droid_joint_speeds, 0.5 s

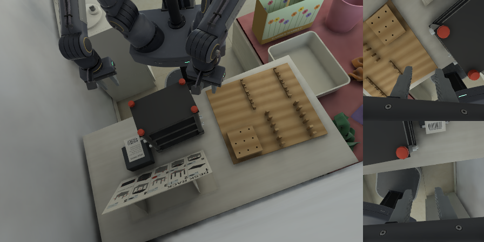R joints -64 18 -62 103 -4 70 166, 399 -201 374, 0 0 -100, 31 -95 0, 36. L joints 7 19 31 96 -29 77 -169, 432 162 375, 0 0 -100, -35 -94 0, 36. Torso joints 581. Base. Camera 815 206 1092, -34 -17 -93, -4 99 -17

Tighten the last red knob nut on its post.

done
